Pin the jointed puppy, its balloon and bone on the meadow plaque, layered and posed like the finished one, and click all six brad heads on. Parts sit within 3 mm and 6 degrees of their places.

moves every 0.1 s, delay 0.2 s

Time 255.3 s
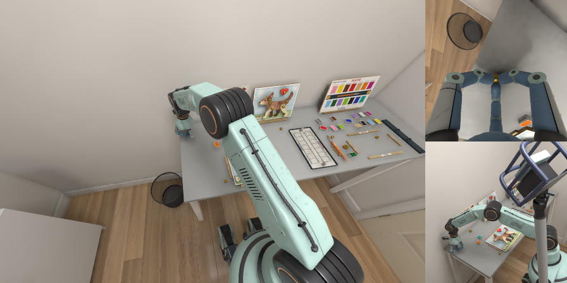C555 R463663377500600500598500517009t500487633i511506633m489506633e507560313

R516476491
R529484485
R540492480500501500500
R549497475500502500500
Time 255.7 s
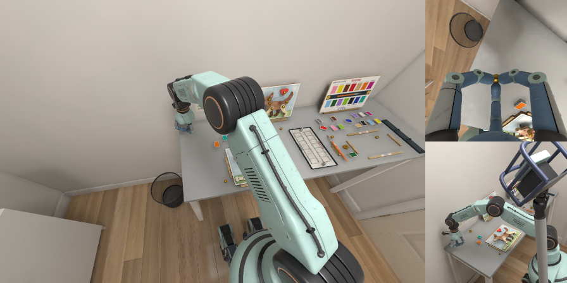C555 R466651375500600500598500517009t500487633i511506633m489506633e511551310

R555499472
R558500470499502499500
R558500470499502499500
R558500471500502499500
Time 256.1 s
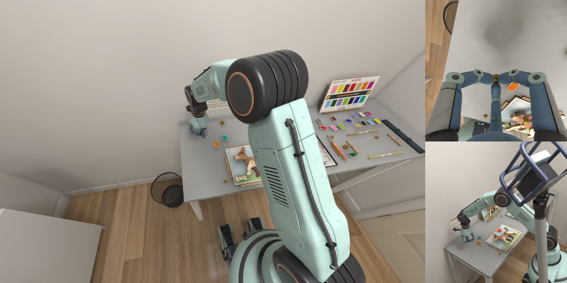C555 R487649365499600501599501516009t500487633i511506633m489506633e523535303

R557500471500502499500
R557501470499502499500
R557501471499502500500
R552500474
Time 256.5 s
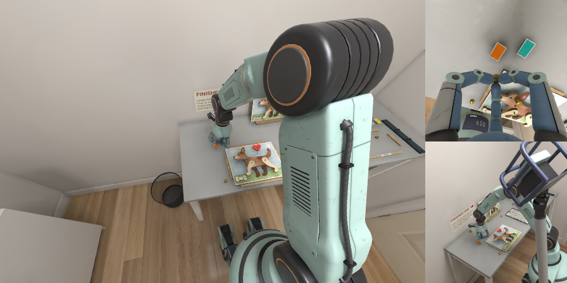C555 R512649352500600501599500512009t500487633i511506633m489506633e534524294

R547501476
R532504483
R519507490
R508505497
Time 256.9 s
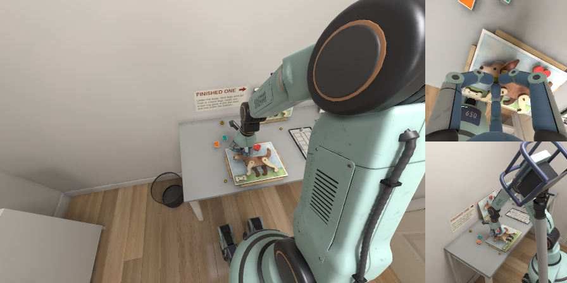C555 R535649341499600501599501511009t500487633i511506633m489506633e543517287

hold
hold
hold
R499505500
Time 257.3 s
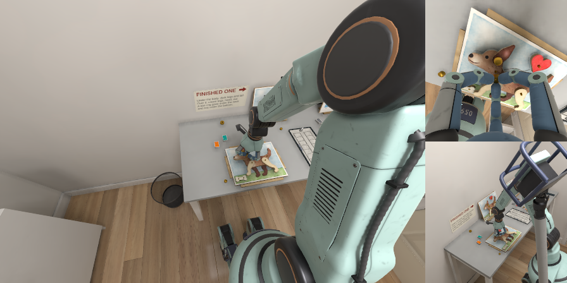C555 R540651338499600500599501511009t500487633i511506633m489506633e545517286

R499510500
R499510500
R500506500
R500504500
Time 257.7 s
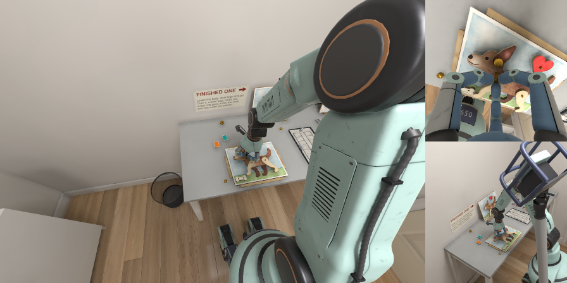C555 R540653338500600500599500511009t500487633i511506633m489506633e545518288

R500505500
R500506500
R500507500
R500509500
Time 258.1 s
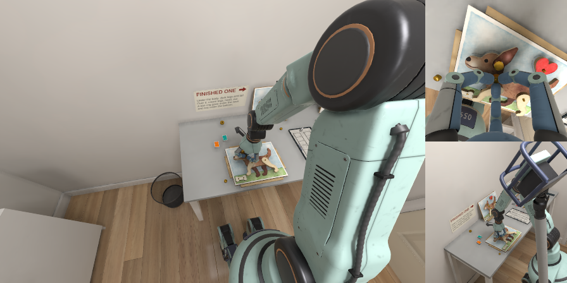C555 R540655338500600500599500511009t500487633i511506633m489506633e545520290

R500512500
R500514500
R500516500
hold
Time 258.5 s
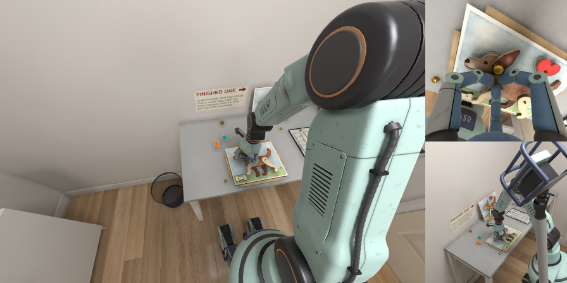C555 R540657339500600500599500511010t500487631i512507631m489506631e544520292

hold
R500509499
R500503499
R500500499
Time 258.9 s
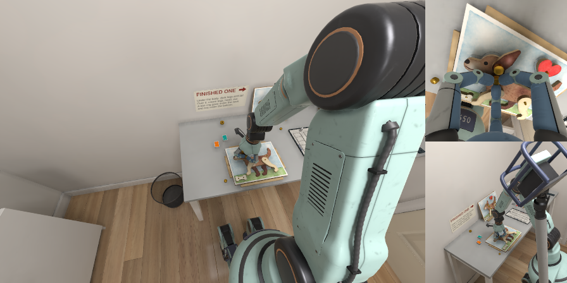C555 R540657339500600501599500511010t500487630i512507630m489506630e544521292

R500497500
R500496500
R500496500
hold
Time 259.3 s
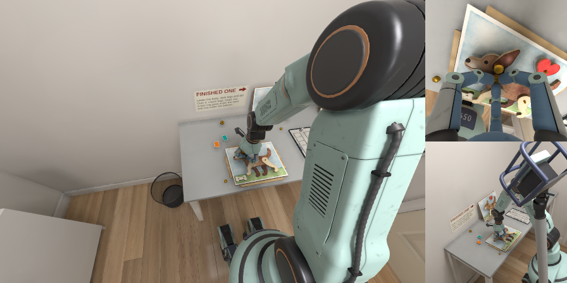C555 R540656338500600500599500511009t500488632i511507633m489506633e545520291

hold
Ri498499499m503499499
Rt500501500
Rt500503501i497499501m503499501
Rm503498502
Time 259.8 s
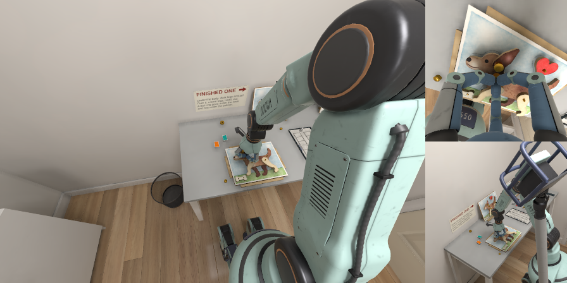C555 R540655338500600500599500511003t500489631i508505631m493504631e545519290

Rt500504501i497498501
Rt500493500i506503500m493504500
Rt500489501i509505500m488507500
R500501500m490506500
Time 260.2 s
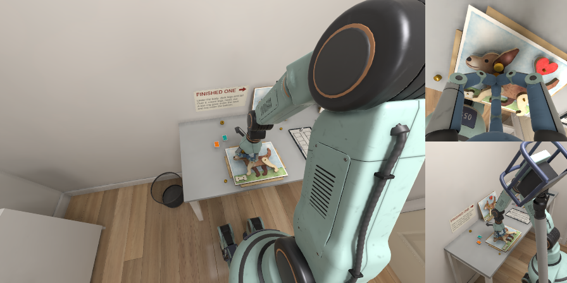C555 R540655338500600500599500511000t500492633i508504633m494504633e545519290

Rt500495500m494503500
hold
hold
hold
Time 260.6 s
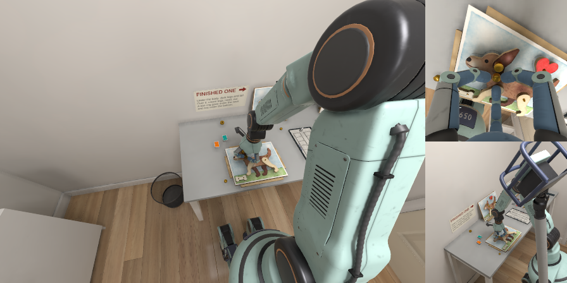C555 R540655338500600500599500511021t500481633i516509633m484509632e545519290

hold
R500498500
R501493501
R504487503
R511486510
R520488518500497500500
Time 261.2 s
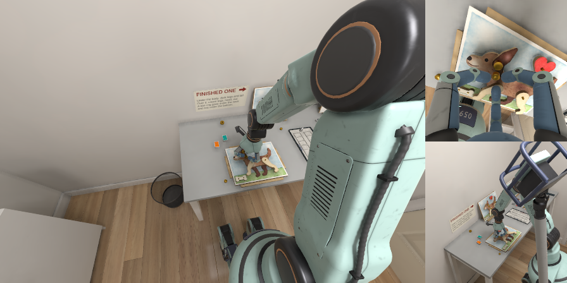C555 R540653338500600500599500511021t500481633i516509633m484509632e545519289

R532493527500489500500
R540498534500480499500
R544499539500474499500
R545500540500472500500
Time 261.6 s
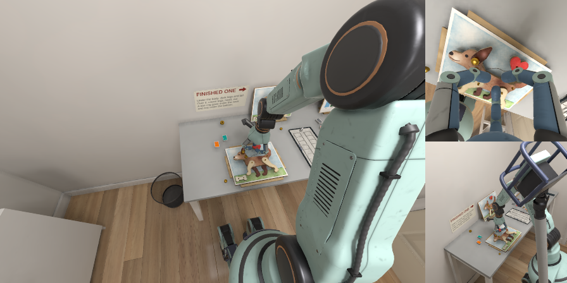C555 R551649348499600500598501522021t500481633i516509633m484509632e548519289

R547500540501471500500
R547500540501470499500
R546500540500470499500
R546500540500470500500
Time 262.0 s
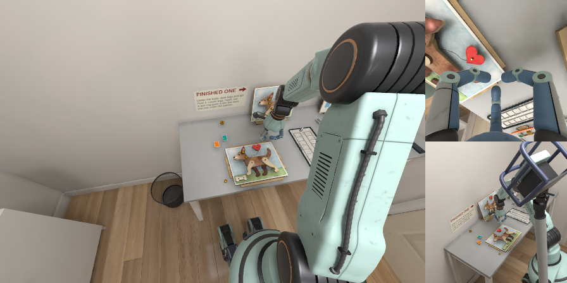C555 R571649365499600500580501560022t500481633i516509633m484509632e556526300

R545500539501471500500
R543501537501473499500
R534504530501482499500
R526509523501490499500
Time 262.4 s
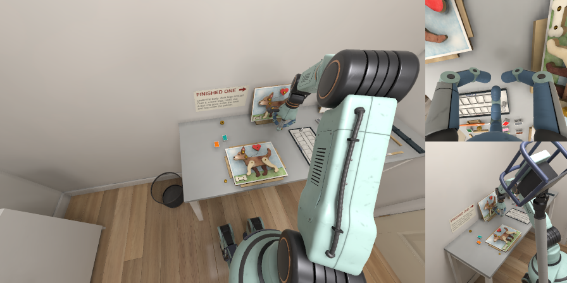C555 R591649382499600499546501589022t500481633i516509633m484509632e566539310

R515514514
R506517506
R501512502
hold
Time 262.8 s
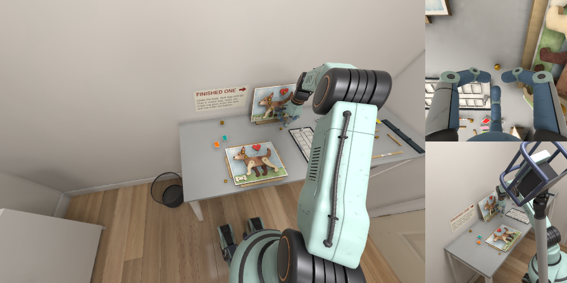C555 R600654391500600500534500594022t500481633i516509633m484509632e573550317

hold
hold
R500513501
R500525501
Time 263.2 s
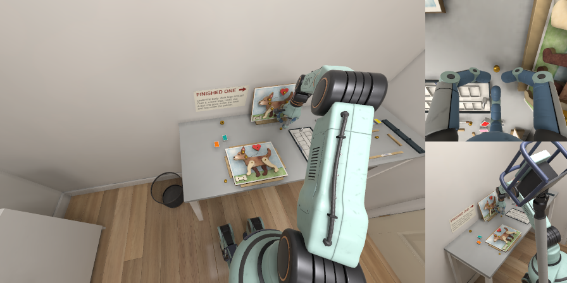C555 R601656391500600500534500594022t500481633i516509633m484509632e574552318

R500524501
R500517501
R500509500
hold
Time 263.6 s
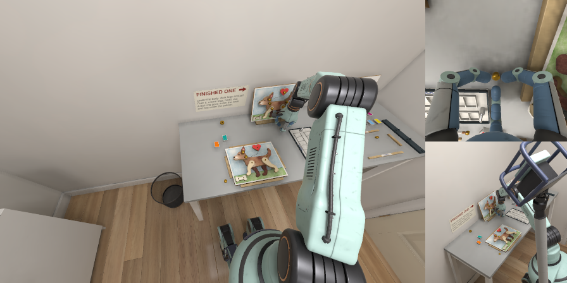C555 R601664391500600500534500594022t500481633i516509633m484509632e574556320

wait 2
Rt500506500i495497500m504498500
hold
Rm504498500
Rt500505500i495497500m504498500
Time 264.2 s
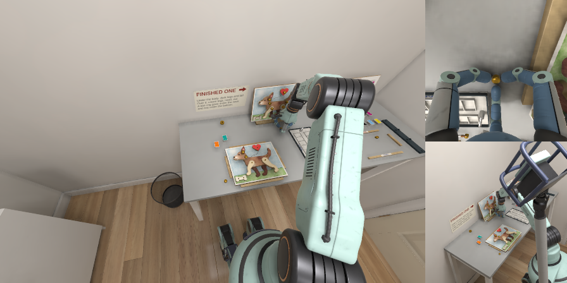C555 R601666391500600500534500594020t500482633i516509633m484509632e574557321

Rt500504500i495497500m504498500
Rt500504500i495497500m504498500
Rt500501498i497499497m502499498
Rt500502497i496498496m503498497
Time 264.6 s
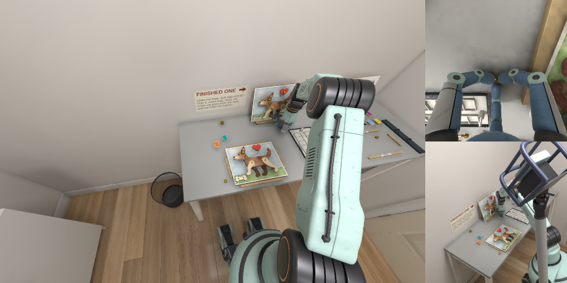C555 R601666391500600500534500594009t500488633i511506634m488507633e574557321

hold
hold
Ri497498498
hold
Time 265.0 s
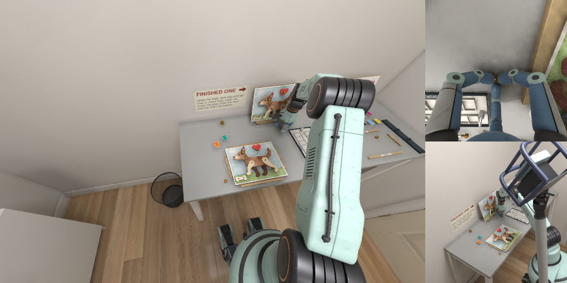C555 R601666391500600500534500594009t500488633i510506633m488507633e574557321

hold
R500495500
R500489500
R500479500
R500471499
R496470495
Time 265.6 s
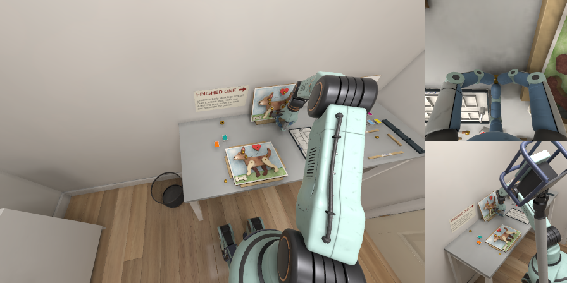C555 R601662391500600500534500594009t500488633i510506633m488507633e574556320

R491474490500502501500
R482482481499505501500
R475491472499507500500
R466496463500510500500
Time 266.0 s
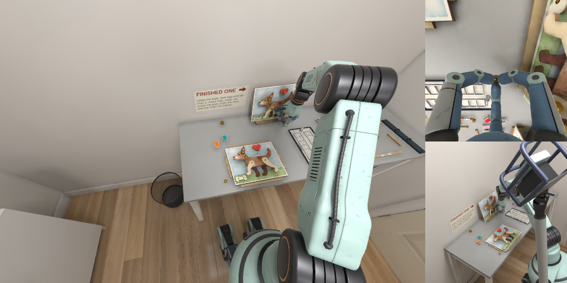C555 R598650388500600501536500593009t500488633i510506633m488507633e572548316

R461499457500512500500
R459500454499512500500
R457500453499513500500
R457500453499513501500
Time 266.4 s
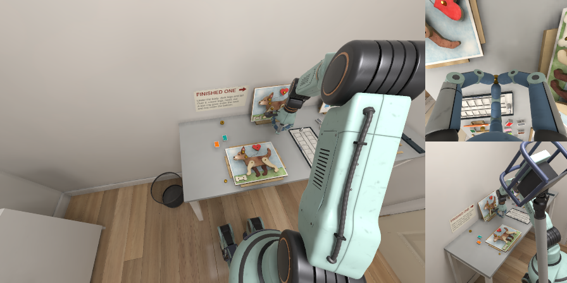C555 R583649371500600501550499586009t500488633i510506633m488507633e564534306

R458500453499513501500
R458500453499513500500
R458501453500513500500
R462501458500510501500
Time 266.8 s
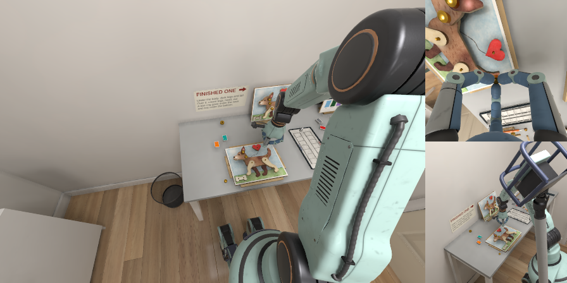C555 R564649351500600500566499575009t500488633i510506633m488507633e555522294

R467501463499506501500
R477504474
R487507486
R494505495
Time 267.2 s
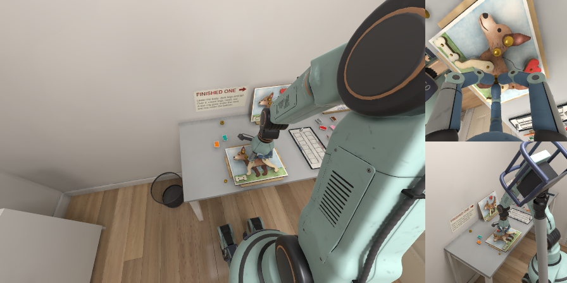C555 R548649333501600501575499566009t500488633i510506633m488507633e548515283

R499502499
hold
R500500500
R500501500
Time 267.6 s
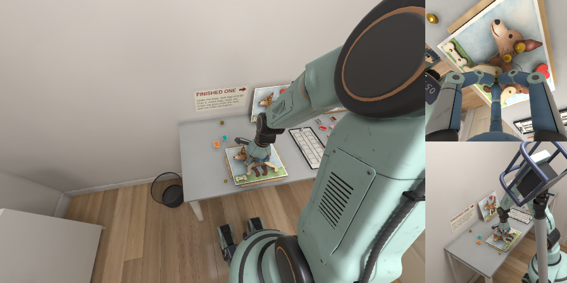C555 R546651331500600500575500566009t500488633i510506633m488507633e547515282

R500505500
R500509501
R500509501
R500506501
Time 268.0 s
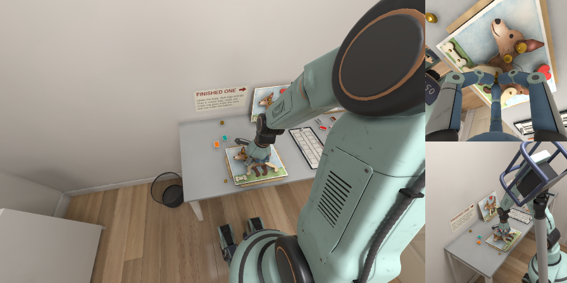C555 R546652331500600500575500566009t500488633i510506633m488507633e547515283

R500505500t500502499i498498499m504497497
R500505500
R500506500
R500507500
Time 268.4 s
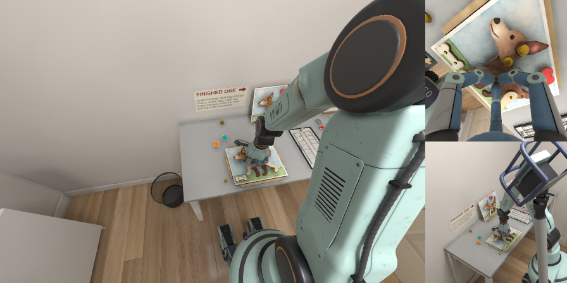C555 R546655331500600500575500566009t500488633i510506633m488507633e547517286

R500509500
R500513500
R500515500i496499498m503498499
R500516500
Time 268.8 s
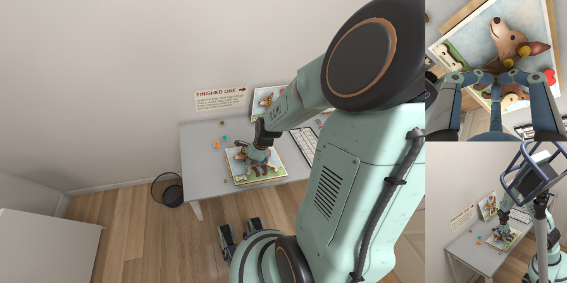C555 R546656331500600500575500566009t500487632i511505632m488507632e547518288

R500516500
R500514500
R500509500
R500503500
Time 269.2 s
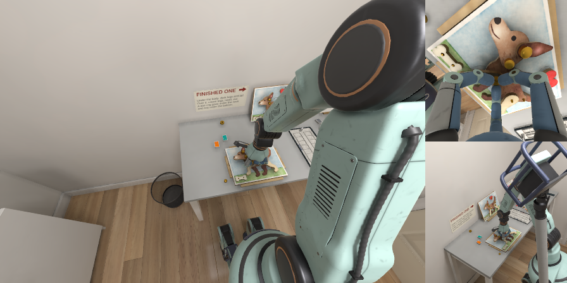C555 R546657332500600501575500566010t500488629i511506630m488507629e547518289

R500500500
R500497500
R500496500500501500500
R500496500
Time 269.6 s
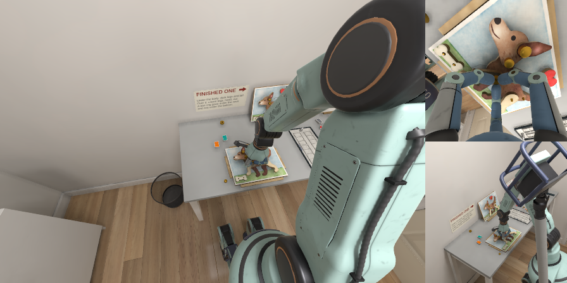C555 R546656331500600500575500566009t500488632i511506632m488507632e547518287

Rt500502498i496498497
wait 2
Rt500501499i498499498m502499499
Rt500500501i500501500m500501500
Rt500498500i502501500m498501500
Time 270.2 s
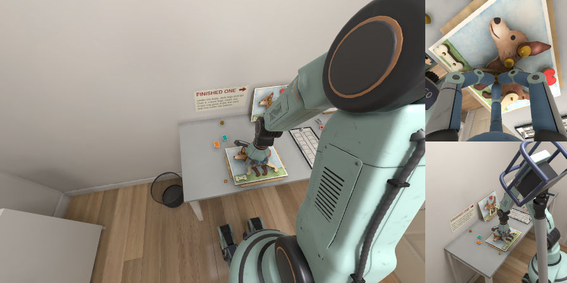C555 R546656331500600500576500565009t500488632i511506633m488507633e547517287

Rt500495500i504502500m496502500
Rt500493500i506503500
Rt500495500
hold
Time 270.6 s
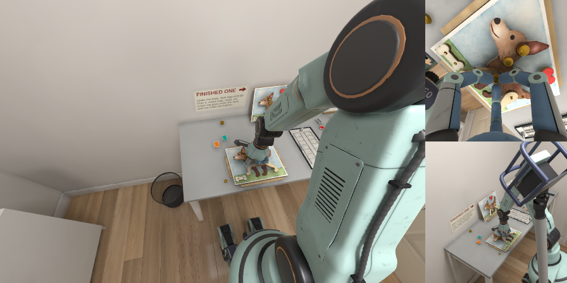C555 R546655331500600500576500565014t500485633i513507633m486508633e547517286

hold
Rm499500500
R500499500
R500496500
R499491500
R495487497
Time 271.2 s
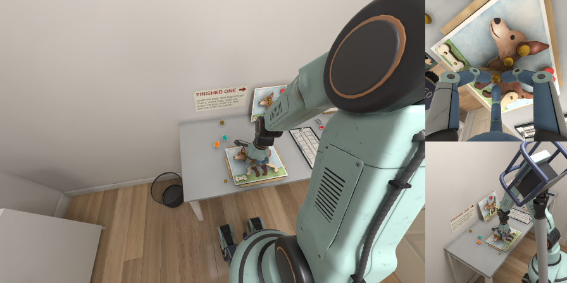C555 R546655331500600500576500565021t500481633i516509633m484509633e547517286

R490487493
R482491488500502500500
R474495483500507500500
R466498478500512500500
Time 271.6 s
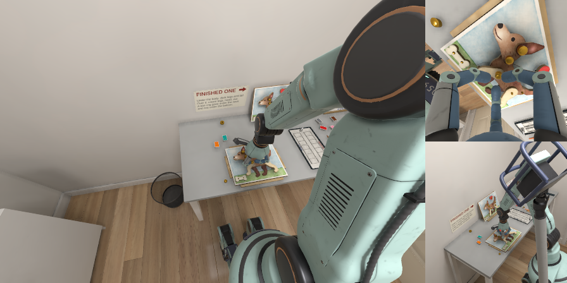C555 R544650330500600500576500565021t500481633i516509633m484509633e546514281

R457499473500517500500
R456500472499518501500
R462501476499516501500
R471503482500512501500
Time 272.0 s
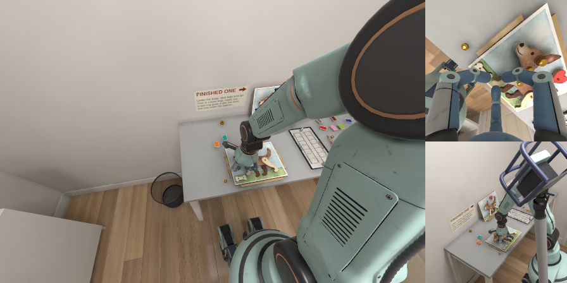C555 R532649322501600501584499555021t500481633i516509633m484509633e542512275

R480508487500507501500
R487513491
R493516496
R497513499
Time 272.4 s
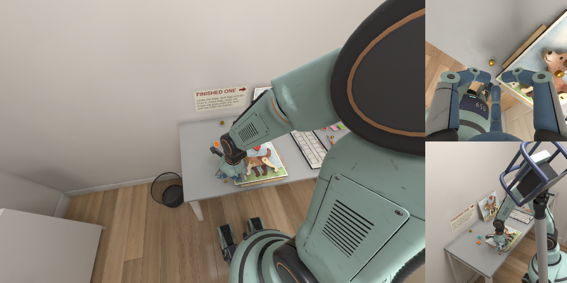C555 R516650312500600500594499535021t500481633i516509633m484509633e539512274

R499506500
hold
hold
R501513501
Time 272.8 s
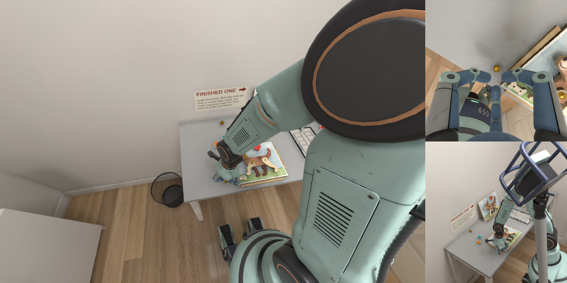C555 R514655310500600500594500535021t500481633i516509633m484509633e536514278

R501525501
R500524501
R499517501
R500509500
